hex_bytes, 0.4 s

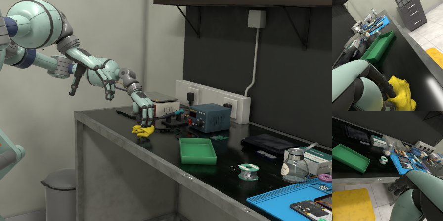R -207 233 1144, 0 100 0, 98 0 -20, 96, tips 15 -12 123, 21 106 124, 4 106 125, -13 107 122. L -76 434 1532, 7 99 -8, -67 10 73, 4, tips 14 -38 125, 25 -56 126, 7 -58 125, -10 -42 58. Camera 460, 1 23 97, 100 -4 0

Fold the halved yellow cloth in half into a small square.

80080080080080080000080080080080080080080080080080080080080079667B800800800FFF8008008008008008008008008008007F27EB
